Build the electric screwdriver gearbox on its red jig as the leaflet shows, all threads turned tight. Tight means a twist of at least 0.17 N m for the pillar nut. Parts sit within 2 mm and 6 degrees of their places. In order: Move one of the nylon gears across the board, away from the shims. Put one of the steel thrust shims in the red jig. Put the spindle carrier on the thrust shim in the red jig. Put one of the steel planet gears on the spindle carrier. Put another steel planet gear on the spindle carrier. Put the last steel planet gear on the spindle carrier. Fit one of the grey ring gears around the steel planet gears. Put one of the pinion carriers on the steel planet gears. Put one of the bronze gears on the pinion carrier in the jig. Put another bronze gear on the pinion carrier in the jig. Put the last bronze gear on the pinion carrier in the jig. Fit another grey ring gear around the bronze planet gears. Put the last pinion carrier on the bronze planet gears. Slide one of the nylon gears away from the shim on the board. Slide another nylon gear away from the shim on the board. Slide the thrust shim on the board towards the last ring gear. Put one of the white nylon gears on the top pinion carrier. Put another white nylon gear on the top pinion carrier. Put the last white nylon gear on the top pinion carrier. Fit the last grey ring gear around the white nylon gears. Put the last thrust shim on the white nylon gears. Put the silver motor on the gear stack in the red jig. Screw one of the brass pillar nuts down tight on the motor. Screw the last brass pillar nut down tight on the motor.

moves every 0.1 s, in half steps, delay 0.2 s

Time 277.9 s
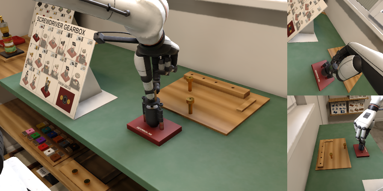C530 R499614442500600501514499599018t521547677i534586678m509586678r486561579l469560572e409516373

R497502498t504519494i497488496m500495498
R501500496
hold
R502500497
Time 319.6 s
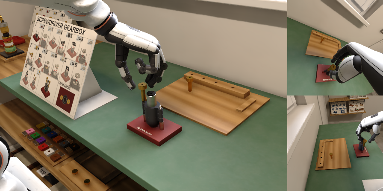C530 R492609449500600499594500534033t521539677i534594678m509594678r486557594l470555585e396517361

R502496497503460500500
R501498498503462500500
R501500498503462500500
R502500497502460501500
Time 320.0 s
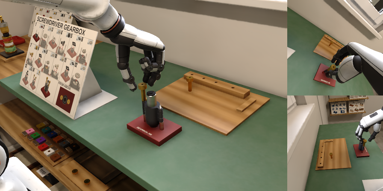C530 R492609448500600499580500559033t521539677i534594678m509594678r486557594l470555585e393517361

R502498497502460501500
R501498498503458502500
R501500498503454502500
R501500498502452501500
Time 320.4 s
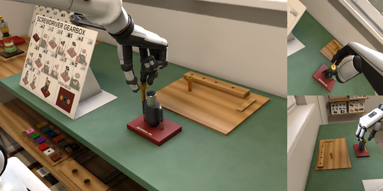C530 R492609448501600500556500583033t521539677i534594678m509594678r486557594l470555585e394517364

R501500498502450501500
R501502498502444501500
R503504500500434503500
R503504500500426503500
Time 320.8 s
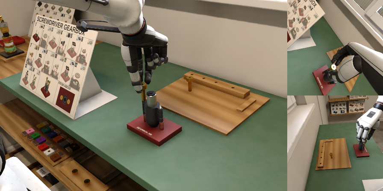C530 R492609448502600500521499598033t521539677i534594678m509594678r486557594l470555585e400516369

R503502500499428504500
R503502500499434504500
R501502498499458504500
hold
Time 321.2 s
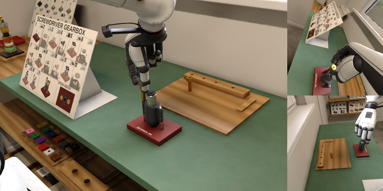C530 R493609448501600501468499595033t521539677i534594678m509594678r486557594l470555585e415516376

hold
hold
R500502500
R500504500t500504500i499496500m500496500
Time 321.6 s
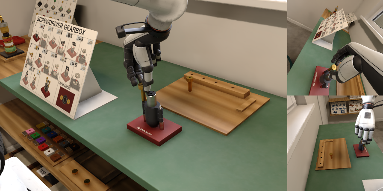C530 R493610448500600501457499590033t521539677i534594678m509594678r486557594l470555585e422518379

Rt500506500i499494500m500494500
Ri500494500m500494500
Rt500505500i500494500m500494500
Rt500505500i500494500m500494500
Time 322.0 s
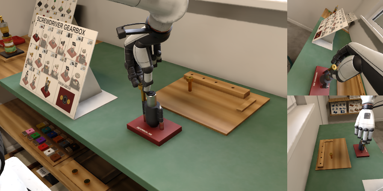C530 R493610448499600501457499590024t521543677i533589678m509589678r486557594l470555585e422518379

R500500497t500505500i500494500m500499499
Rt500502499i500498499m500497498
Rt500506498i499497499m499495498r500500499l500500499
Rt501510497i499495498m499492498r500500496l500500496
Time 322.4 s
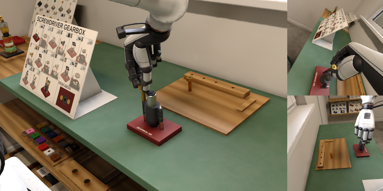C530 R493610448499600501457499590018t521547677i534584679m509587679r486557594l470555585e422518379

Rt501512497i499494498m499491497l501501496
R500498497500504500500i499494498r500500496l501501496
R500498497500530500500r500500496l501501496
R498498499500558500500r500500496
R497498498501572498500t501512496r500501496l500501497
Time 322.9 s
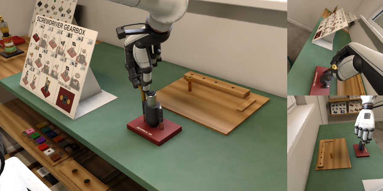C530 R493611448499600501458499591015t521548677i534583678m509586679r486557590l470556580e422518379

R497498498500576497500r499501496l500501497
R497498498500574497500
R498498499501564496500r499501496l500501497
R498498499500558497500
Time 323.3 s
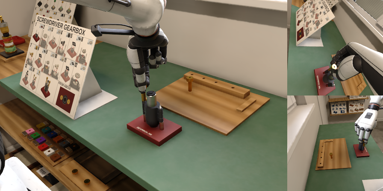C530 R492611448499600500507500600015t521548676i534584678m508586679r486557584l470557576e408516373

R498498499500552497500
R498498499500548497500i498493498r500502499l500501499
R498498499500542497500
R498498499500540497500
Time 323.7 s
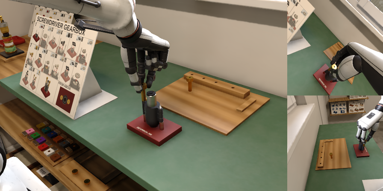C530 R492611448499600501549500587015t521548676i534584678m508586678r486558581l469558573e397516366

R498498499500538497500r500502499
R500498500498538499500
R500498500498538499500
R500498500498540499500
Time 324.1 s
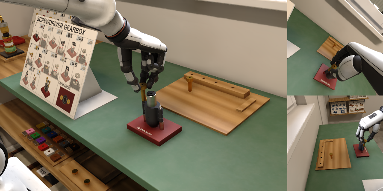C530 R492611448500600501574499568015t521548676i534584678m508586679r486560580l469559573e393517362

R500500497498542499500
R500500500498546499500
R500498500498552499500
R500498500498558499500
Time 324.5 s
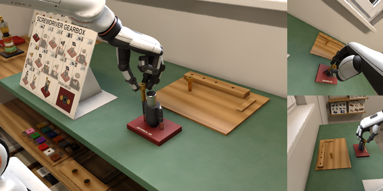C530 R492611449500600501591499542015t521548676i534584678m508586678r486561579l469559572e394517360

R500500500497572500500
R500498500497588500500
R502500497497598500500
R501500498497602500500
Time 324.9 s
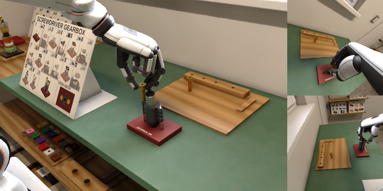C530 R492610449501600501600499499015t520548676i533583678m509587679r486561579l469559572e400516364

R501500498496604502500
R501500498498600503500
R501500498498600503500
R500500497499600504500
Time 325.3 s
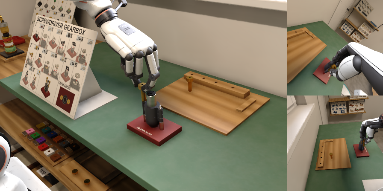C530 R493610449502600501578499438015t522548676i534583678m509585679r486561579l469559572e413517384

R500502497499602504500
R500502497499598504500
R500502497500588503500
R500500497500572503500
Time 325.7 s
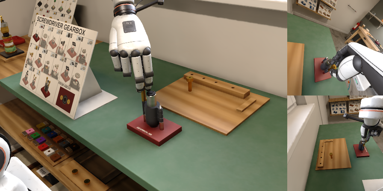C530 R493610449501600499503499400015t522548676i533583678m508585679r486561579l469559572e427524401

R498500499500544503500
Rt500511498
hold
R497500500502500501500
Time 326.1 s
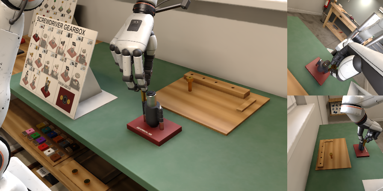C530 R493611449500600498451499413014t522549676i534583678m508586679r486561579l469559572e437529406

hold
hold
Rt500508497i499495498m500493497
Rt500503499i500498499m500497499
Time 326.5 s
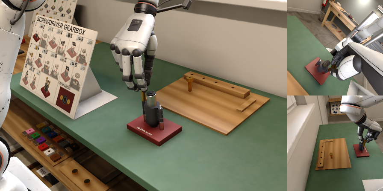C530 R493610449500600499450499413014t521549677i534583678m508586679r486561579l469559572e437529406

Rt500499500i500501500m500501500
R497500498t500499500m500501500
Rt500498500i499502500m500502500
Rt500498500i499502500m500502500
Rt500495500i500506500m500505500r500499501l500499501
Rt500492500i500509499m500506499r500498506l501497504
Rt500494500m500504499r500498505l501496505
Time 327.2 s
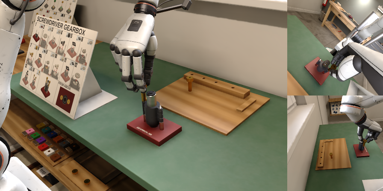C530 R493611449500600499451499413021t521546677i533587678m509589679r486561579l469559572e437529406

Ri500503500r500498509l501498507
hold
R500496497r500499506l501500503
R500494497l501500502
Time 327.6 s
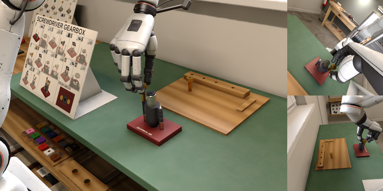C530 R493611449500600499451499413034t521539677i533595678m509594678r486558586l469555578e437529406

R498492499r500500503l500500503
R498492499500496500500
R498494499500472500500l500500502
R500496497500444500500
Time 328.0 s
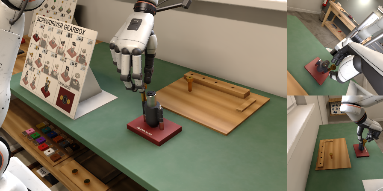C530 R493610449500600499451499413034t521539677i533594678m509594678r486557593l469555583e437529406

R497496498500420500500
R496496499500404500500
R496496499501400498500
R497496498501398498500
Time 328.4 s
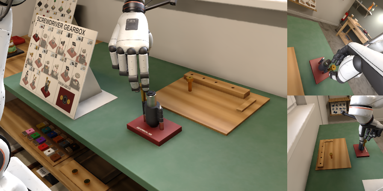C530 R493609449499600499495499400034t521539677i534594678m509594678r486557594l469555584e430526404

R497496498501400498500
R497496498501398498500
R497496498501400498500
R497496498503400500500
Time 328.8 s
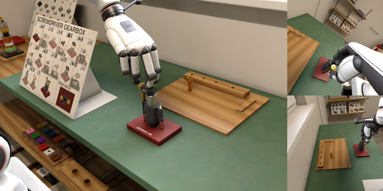C530 R493609449500600499566499425034t521539677i534594678m509594678r486557594l469555584e416518389

R498498496503402500500
R499498494504402498500
R498496496504420498500
R498496496504440498500
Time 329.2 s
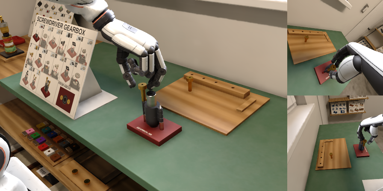C530 R492609449499600498598500481034t521539677i534594678m509594678r486557594l469555584e404516369

R500498497503450500500
R501498496504452501500
R502496497504456501500
R502496497504460498500
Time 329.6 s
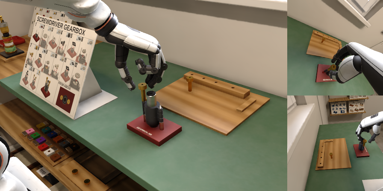C530 R492609449500600499593500537034t521539677i534594678m509594678r486557594l469555584e396517361

R502498497503460500500
R502498497502462501500
R501498498502462501500
R500500497504462501500
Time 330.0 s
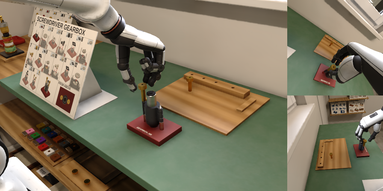C530 R492609448501600499577500564034t521539677i534594678m509594678r486557594l469555584e393517361

R501500498504460501500
R502498497502458501500
R501500498502454501500
R501500498502452501500
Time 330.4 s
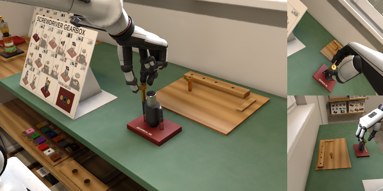C530 R492609448501600500554499584034t521539677i534594678m509594678r486557594l469555584e394517364

R503500500502448501500
R503500500500440503500
R501502498500432503500
R504504498502428504500
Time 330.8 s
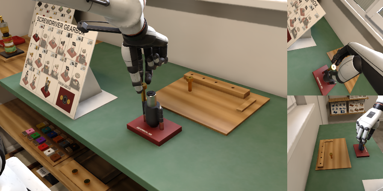C530 R492609448502600501519499598034t521539677i534594678m509594678r486557594l469555584e401516369

R504504498499428504500
R503502500499438504500
R500500500499464504500
hold
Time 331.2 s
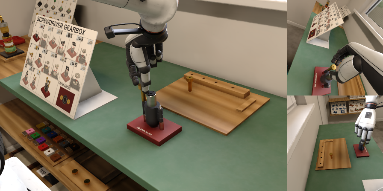C530 R493610448501600501472499596034t521539677i534594678m509594678r486557594l469555584e416517376

R498500499
hold
hold
R500500497
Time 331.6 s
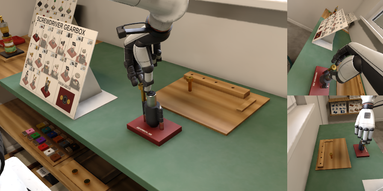C530 R493610448499600501457499590034t521539677i534594678m509594678r486557594l469555584e422518379

R500502497t500503500i500497500m500497500
R498502499t500505500i500495500m500495500
Rt500505500i500495500m500495500
Rt500505500i500495500m500495500
Rt500504500i500495500m500495500
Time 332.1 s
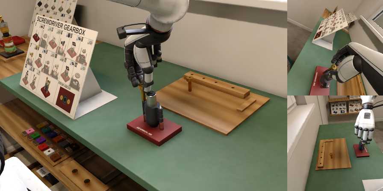C530 R493610448499600501457499590031t521540677i534592678m509592678r486557594l469555584e422518379

Rt500504500i500495500m500495500
Rt500504500i500495500m500500499
Rt500502499i500499499m500498499
Rt500506498i499497499m500496498r500500498l501500499
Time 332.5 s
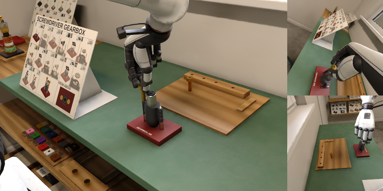C530 R493610448499600501457499590018t522546677i534585678m509586679r486557594l469555584e422518379

Rt501508497i499496498m500494498r500500496l501501496
R500500497500504500500r500500496
R498498499500530500500r500500496l501501496
R498498499500558497500r500500496l501501497
R497498498500572497500t501509498i499496499m500495498r499500496l501501497
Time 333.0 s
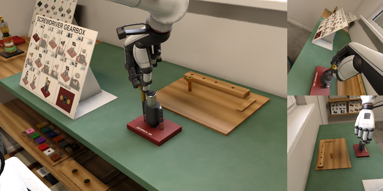C530 R493611448499600501458499591016t522548676i534584678m509586678r486557590l470556581e422518379

R497498498501576498500t501510498i499495499m500494498r499501496l500501497
R498498499501574498500t501511497m500493498r500501496l500501497
R498498499500566497500i499494498r500501496l500501497
R498498499500558497500r500501496l500501497
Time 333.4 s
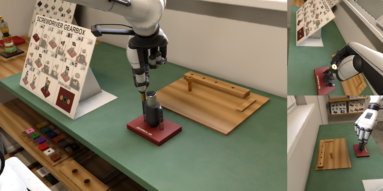C530 R492611448499600501506500600016t522548676i534584678m509586678r486558585l470558577e408516373

R498498499500552497500
R498498499500548497500r499502498l500501498
R498498499498542496500
R498498499498540496500
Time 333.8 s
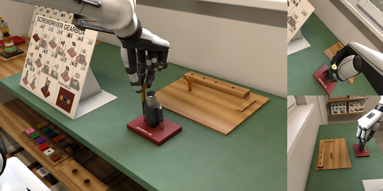C530 R492611448499600501549500587015t522548676i534584678m509586678r486559581l469559573e397516366

R498498499500540497500
R498500499500538497500
R498498499498538499500
R500498500498540499500
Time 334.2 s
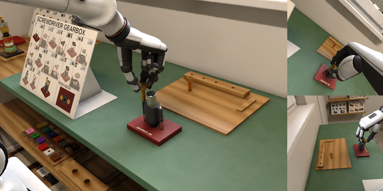C530 R492611448500600501574499568015t522549676i534584678m509586678r485560580l469560572e393517362

R500500500498542499500
R500500500498546499500
R500500500498552499500
R500498500498558499500
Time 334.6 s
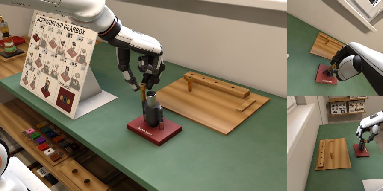C530 R492611449501600501590499543015t522548676i534584678m509586678r485560580l469560572e394517360

R500498500497572500500
R500498500497588500500
R501500498497596500500
R500500500497600500500
